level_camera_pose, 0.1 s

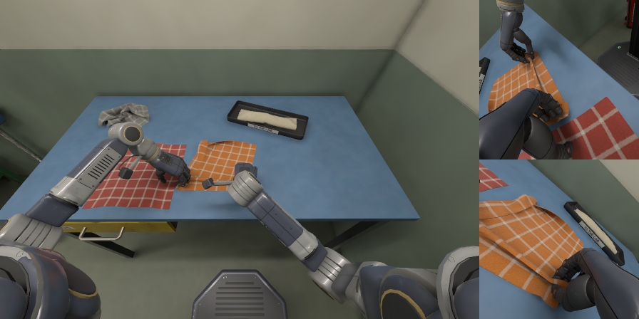R 4 588 346, 0 100 9, 4 -9 100, 0, tips 16 42 122, 21 58 125, 4 57 124, -13 53 122, -27 55 109. L -245 579 345, -20 98 1, -98 -20 4, 50, tips 15 -15 124, 21 -80 125, 4 -80 126, -13 -79 122, -28 -82 109. Base. Head 0 52. Camera 1462, 0 79 61, 100 0 0
R501647337500600509504491600000t500500500i500500500m500500500r500500500l500500500 L439645336480598501402480504050t500500500i500500500m500500500r500500500l500500500 B500500500 E500500

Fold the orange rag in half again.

R504647336500600509504491600000t501510496i499492498m500497499l500501500 L439645336479598501402479503051i501498500m499500499
